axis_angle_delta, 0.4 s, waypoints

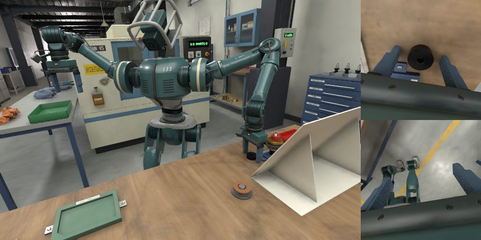R 382 -292 323, 0 0 -100, 0 -100 0, 110. L 248 465 13, -1 1 -100, -80 -59 0, 72. Base. Camera 992 395 456, -89 -29 -36, -29 96 -6

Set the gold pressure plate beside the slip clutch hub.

left position: -1.0 3.3 6.9; rotation: 0.62 -0.79 0.00 0.1
base: 0.0 0.0 0.0
